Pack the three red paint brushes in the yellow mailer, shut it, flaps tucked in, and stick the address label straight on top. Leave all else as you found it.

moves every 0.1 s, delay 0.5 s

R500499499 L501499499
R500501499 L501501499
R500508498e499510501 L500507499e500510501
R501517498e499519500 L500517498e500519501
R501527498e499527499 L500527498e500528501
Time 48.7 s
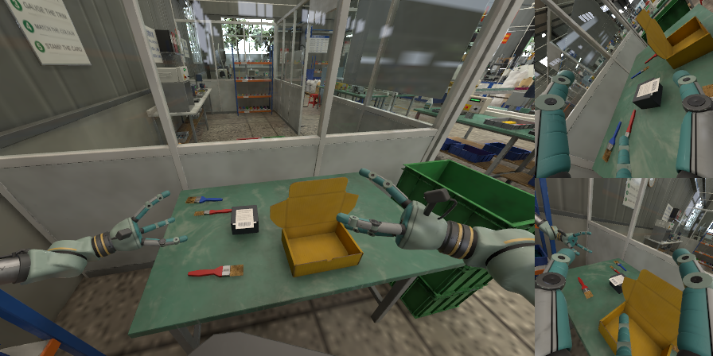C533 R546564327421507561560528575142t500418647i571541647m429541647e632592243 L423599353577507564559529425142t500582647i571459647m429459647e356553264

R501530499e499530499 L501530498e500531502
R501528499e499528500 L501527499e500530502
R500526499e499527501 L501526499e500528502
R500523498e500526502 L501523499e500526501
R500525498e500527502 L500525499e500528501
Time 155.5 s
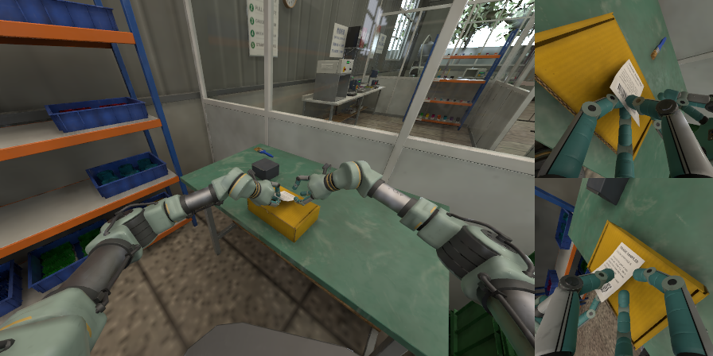C533 R527605392447567551548574453032t500476646i521512647m479512646e594573301 L507610389552566553546425548000t500512645i506500646m495500646e414583325

R498507500
Rm500502501
Ri501503500
R499504499i502504501m499504502
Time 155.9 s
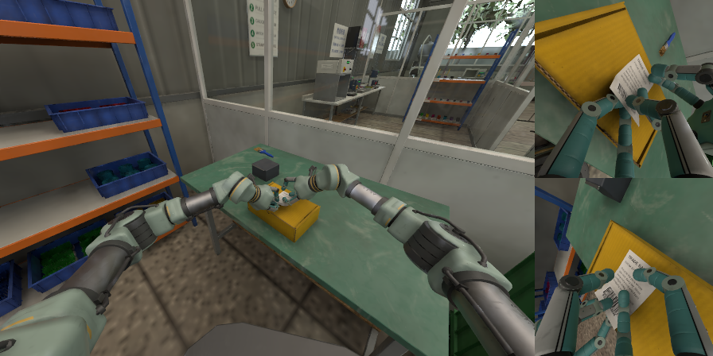C533 R518611398447567552548574453032t500476646i521512647m479512646e583575306 L506614388551569552548428550000t500512645i506500646m495500646e414584324

Ri502505501m499505502
Rm499506502
Ri502506502m498507502
Ri503507502m498508502 Lt500494497i490504494m511505494
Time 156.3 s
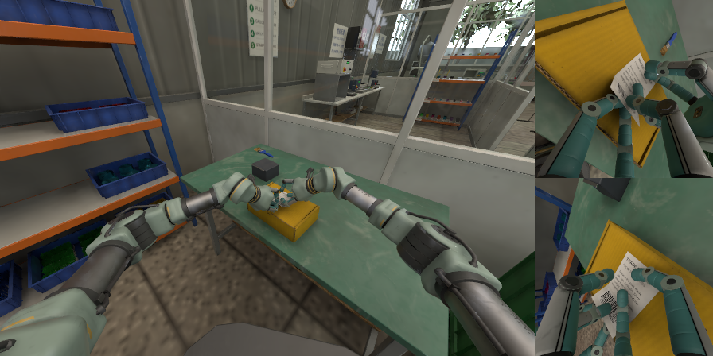C533 R517614400447567552548575454029t500476646i520509646m480509645e580576306 L505614388550570552549428550000t500512645i506500646m495500646e414584325

Lt500500499i499500500m501500500
Ri503507502m497509502 Lt500502500i501499500m499499500
Ri503507503m497509503 Lt500503500i502499500m497499500
Ri503508503m496509503 Lt500503500i502499499m497499499
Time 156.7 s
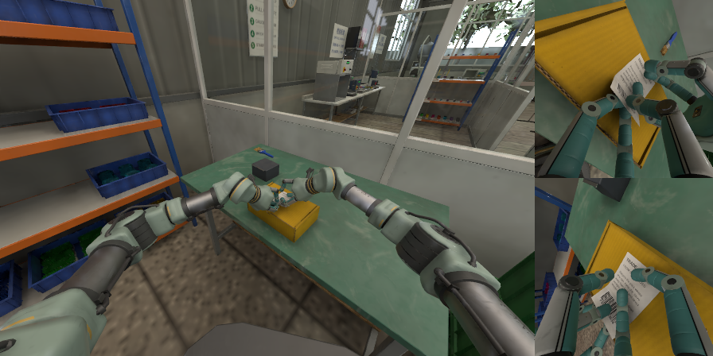C533 R517614400447567552548575454028t500476646i520509645m481508646e580576306 L505614388550570552549428550000t500512645i506500646m495500646e414584325

Ri504508503 Lt500502500
Rm496509502 Lt500499500m497499500
Lt500496500
Ri505508503m496509502 Lt500496500m497500500
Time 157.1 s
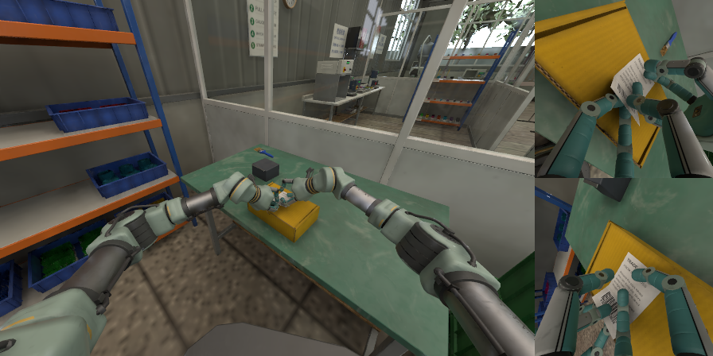C533 R517614400447567552548575454029t500476646i520510645m481510646e580576307 L505614388550570552549428550002t500513645i508498647m495499647e415584325

Rm495510502 Lt500497500
Ri506508503 Lm496500501
L500498498
L498497496t500498499
L496497494
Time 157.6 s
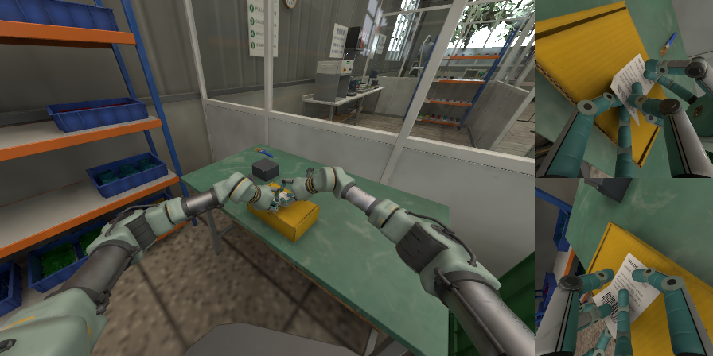C533 R517613401447566552548575454030t500476646i519511646m480511647e580576307 L505614388550570552549428550005t500514645i509497646m493498646e415584325

Ri507509503 L492496491
Rm495510502 L487495487m499501500
L482494483i497502498m500502500
L478494479
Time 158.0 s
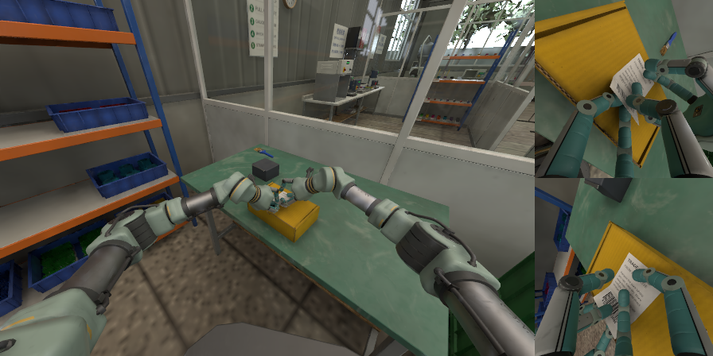C533 R517613401447566553548575454030t500476646i519511646m480512646e580576307 L506614388550570552549428550005t500512645i510497646m492497646e415584325

Ri508509502 L471492487500502500500i496503497m502502499
Rm500509501 L460487502500507500500i495503496
Rm503509501 L451483519500511500500i494503496m503502498
Rm503509501 L448482530500514500500t500498499
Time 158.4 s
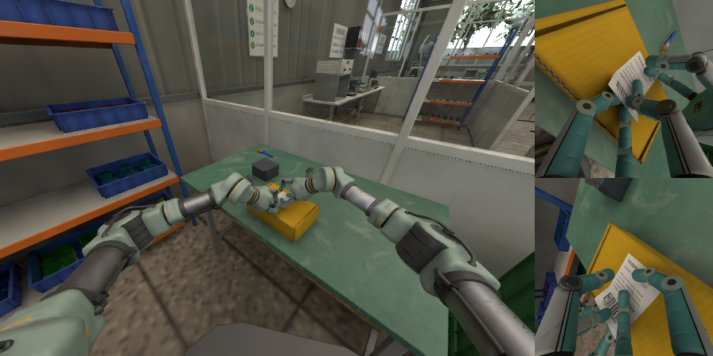C533 R516613400446566552548575454032t500476646i519511646m478512647e580576307 L504614386550570551549428550008t500511645i512496648m489497647e412584324

R503505499i507509503m504509501 L454484531500513500500i500500501m503502498
R504503499m504509501 L465486525500510499500i502499502m504503498
R503498498m503509501 L478491516500507499500
R501491496i506508503 L489494508m503502498
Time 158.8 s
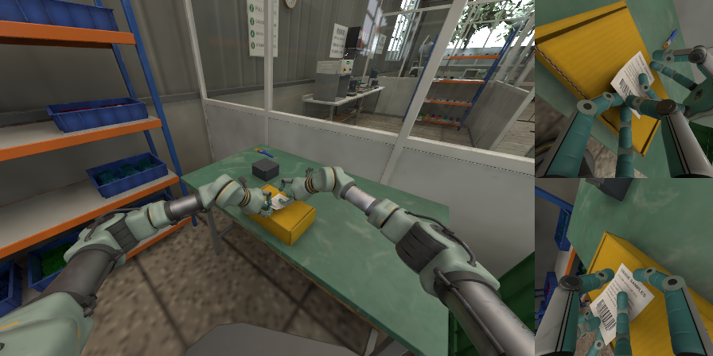C533 R516613400446566552548575454035t500476646i521512646m475512647e580576307 L496612382551570550550428548006t500512645i510497646m489497647e404582321

R496488490
R486487480
R480493475i502502500m499497499 L501498498
R481501477i496495498m499493499
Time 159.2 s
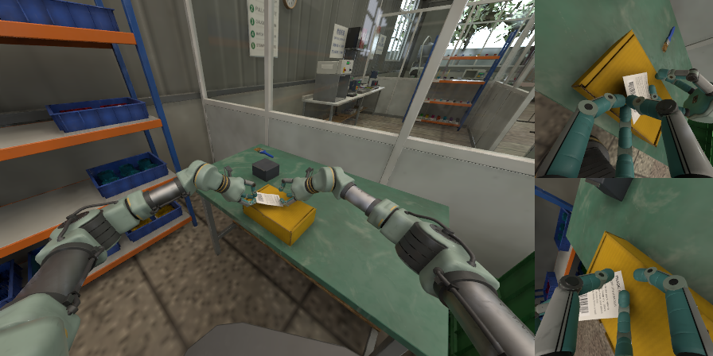C533 R516613401446566552548575454033t500476646i521512646m478513647e580576307 L483608390557570543556428542004t500512645i508499645m490497647e397577318

R488509485i495493498m499493499 Lt500500501m500500501
R495513492i495494498
R498511497m500498500
R500508498 Lm500499500
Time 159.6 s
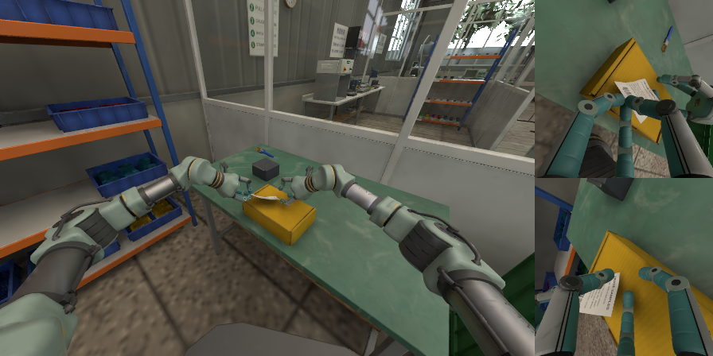C533 R516611399447567552548574453040t500476646i526518649m481520648e582575306 L479607393560569540557428539002t500510644i509498646m493499645e396576318

R500505498 Lt500501500
R500504498
hold
R500503499 Lm499500500
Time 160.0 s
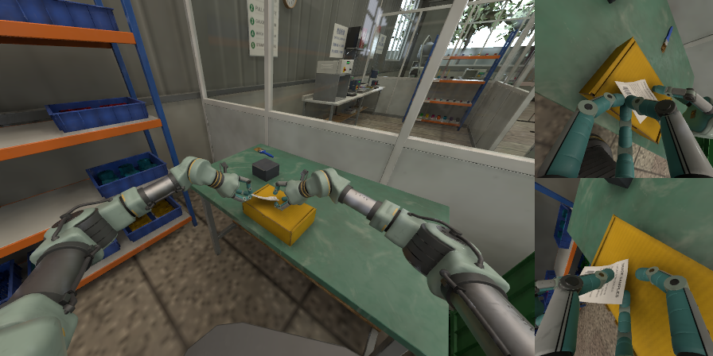C533 R510612393447567552548574453034t500476647i522514647m479513647e583576305 L479606393560569540557428539003t500510645i509498646m492499646e396576318

Ri499504501
Ri499505501m499503500
hold
Ri500506502m500504501
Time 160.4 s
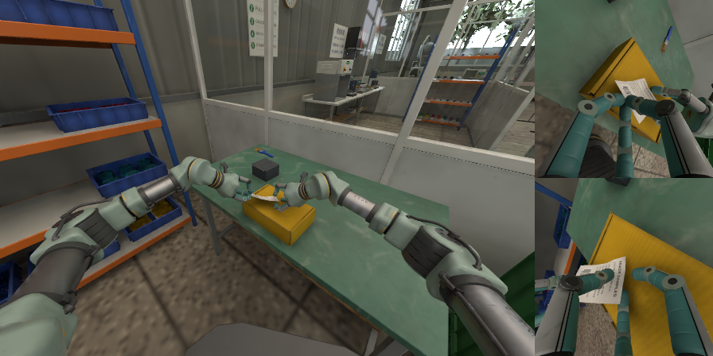C533 R509614393447567552548575454031t500476647i521509646m480510646e583578305 L479606393560569540557428539003t500511645i509498646m492498646e396576318

Ri500507502m500504501
hold
Ri500507502m500504501
Ri500508502m500505501
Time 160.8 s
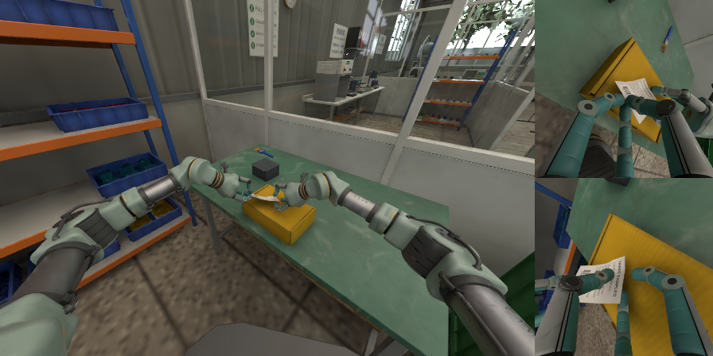C533 R510614393447567552548574454031t500476647i520509646m479510646e583578305 L479607393560569540557428539004t500511645i509498646m492498646e396576318

hold
hold
Ri501508501
hold
Ri501509501m500505501 Lm500499500
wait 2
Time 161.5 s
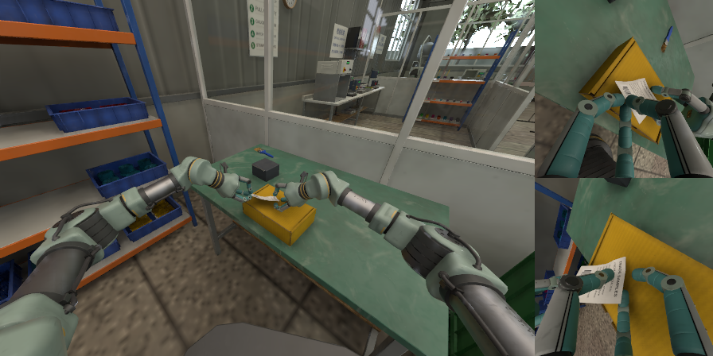C533 R510614393447567553548575454031t500476647i520511646m479512647e583577305 L479607393560569540557428539004t500511645i509498646m492498646e396576318

hold
Ri501509502
Lm500501500
hold
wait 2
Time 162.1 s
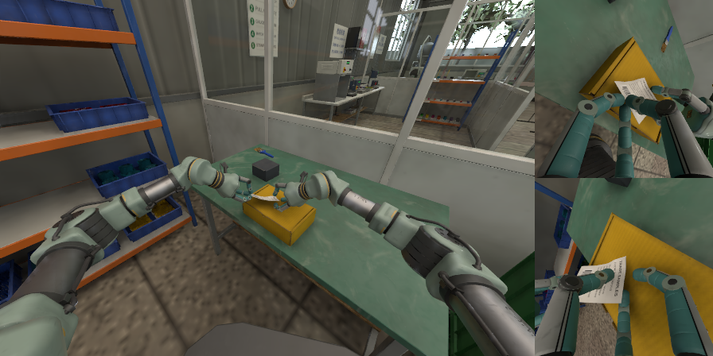C533 R509613393447566552548575454032t500476647i521511646m479512646e583577305 L479607393560569540557428539004t500511645i509498646m492497646e396576318

Ri501509502
Ri501510502
R501504498t500496500i505512501m495506501 L500498499t500501500i501499500m499500501
R501500498t500488500i514517500m486511500 L497496501501501500500t500511500i512491500m485490500
R501495498t500487500i518519500m483513500 L493492503501502500500t500520501i519487500m475483499
R503483496i519519500m482513500 L484484507500505501500t500523501i521485500m469479497
R507472492499502500500i517517500m486511500 L476477511500507501500t500516501m474482496
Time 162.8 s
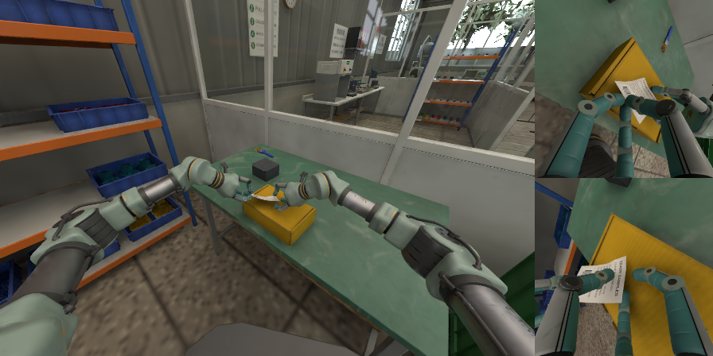C533 R509613393447566553548575454032t500476647i521511647m479512647e583577305 L479607393560569540557428539004t500511645i509498646m492498646e396576318

R516466480499506500500i513512500m493505500 L470471514500509500500m482488496
R525463466500510500500i503500501m503496500 L469470514500509500500m491494498
R534467453500514500500i494490501m507493500 L474474510500508500500t500501500m497498500
R537470448500516500500i492488501 L482481506500506500500m502501502
